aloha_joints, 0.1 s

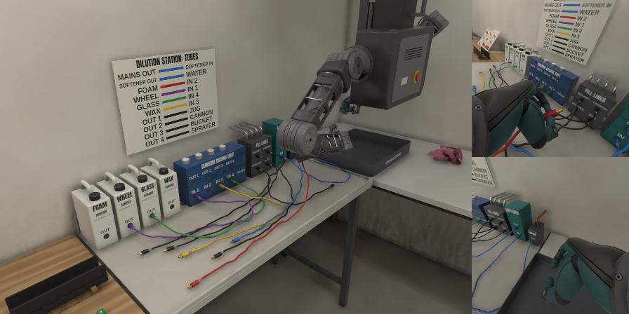R joints 4 112 -49 137 66 -11 55, 303 -306 255, -22 41 -89, 98 10 -20, 11, tips 17 29 106, 18 65 108, 7 43 74, -10 40 66. L joints -10 63 -77 138 -57 -88 167, 244 199 191, 65 -39 -66, -54 -84 -3, 2, tips 18 -35 105, 19 -58 107, 6 -45 62, -10 -43 55. Torso joints 546. Base. Camera -599 1339 789, 68 -62 -39, -68 -73 -3
[-0.169, 1.095, -1.350, 2.412, -1.002, -1.538, 2.918, 0.02, 0.018, -0.035, 0.105, 0.019, -0.058, 0.107, 0.006, -0.045, 0.062, -0.010, -0.043, 0.055, 0.071, 1.948, -0.848, 2.399, 1.146, -0.185, 0.955, 0.11, 0.017, 0.029, 0.106, 0.018, 0.065, 0.108, 0.007, 0.043, 0.074, -0.010, 0.040, 0.066, 0.546, 0.000, 0.000, 0.000]

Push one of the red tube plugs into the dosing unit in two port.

[-0.232, 1.114, -1.254, 2.421, -0.991, -1.597, 2.994, 0.00, 0.019, -0.044, 0.101, 0.021, -0.048, 0.102, 0.007, -0.044, 0.063, -0.010, -0.043, 0.055, 0.071, 1.949, -0.849, 2.399, 1.145, -0.184, 0.955, 0.11, 0.017, 0.029, 0.106, 0.018, 0.065, 0.108, 0.007, 0.043, 0.074, -0.010, 0.040, 0.066, 0.546, 0.000, 0.000, 0.000]
